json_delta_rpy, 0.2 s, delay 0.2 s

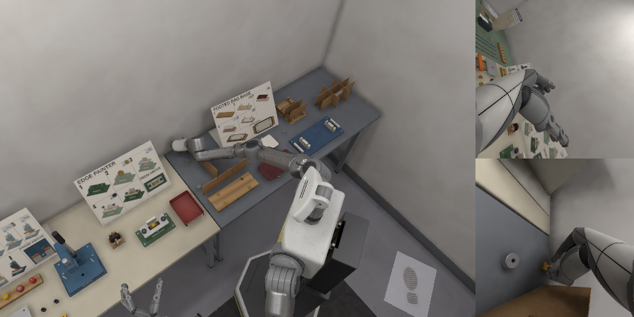R 878 -359 31, 32 -44 -84, 86 51 7, 7, tips 16 34 134, 17 67 135, 7 47 80, -11 44 71. L 508 452 488, 57 -81 17, -82 -57 2, 104, tips 9 10 133, 25 -112 135, 7 -113 135, -11 -113 131. Base. Camera 141 593 1735, 19 -51 -84, -91 -41 4

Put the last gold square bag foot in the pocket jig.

{"right": {"position": {"x": 0.3, "y": -0.1, "z": -0.2}}}
